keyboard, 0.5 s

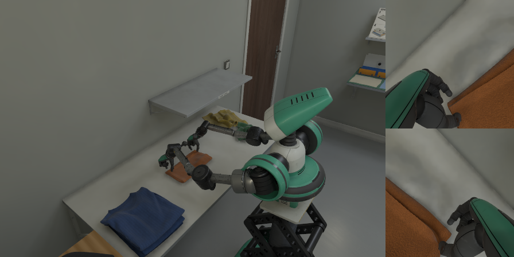R -12 1132 1542, 11 99 -6, -84 13 53, 21, tips 15 22 124, 15 72 125, 6 44 74, -10 40 66, -21 39 60. L -173 1130 1339, 9 99 -9, 72 -12 -69, 21, tips 15 -22 124, 15 -72 125, 6 -43 74, -10 -40 66, -21 -39 59. Base. Camera 1170, -1 53 85, 100 2 0

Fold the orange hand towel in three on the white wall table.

R> a9 r7 w8 i3 j4 x1 L> a11 r9 w9 i4 j4
